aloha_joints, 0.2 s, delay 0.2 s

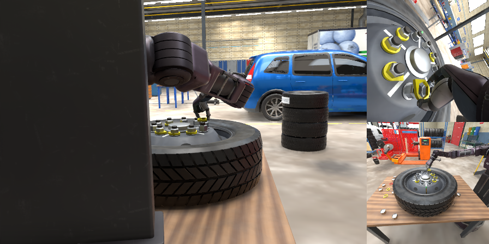R joints 64 44 -48 63 68 -61 -37, 654 -315 266, 19 -24 -95, 77 64 0, 24, tips 12 14 104, 12 64 105, 5 37 56, -8 35 50, -18 34 45. Torso joints 698. Base. Camera -572 -140 463, 98 -7 -17, -8 -100 -3
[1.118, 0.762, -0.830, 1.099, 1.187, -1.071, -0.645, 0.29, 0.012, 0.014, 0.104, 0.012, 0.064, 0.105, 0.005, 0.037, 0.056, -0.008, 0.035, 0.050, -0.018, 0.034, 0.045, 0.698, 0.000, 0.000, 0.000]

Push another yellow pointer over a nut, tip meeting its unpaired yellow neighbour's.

[1.109, 0.752, -0.830, 1.078, 1.186, -1.054, -0.659, 0.11, 0.013, 0.021, 0.103, 0.013, 0.059, 0.105, 0.005, 0.037, 0.057, -0.008, 0.035, 0.051, -0.018, 0.034, 0.046, 0.698, 0.000, 0.000, 0.000]
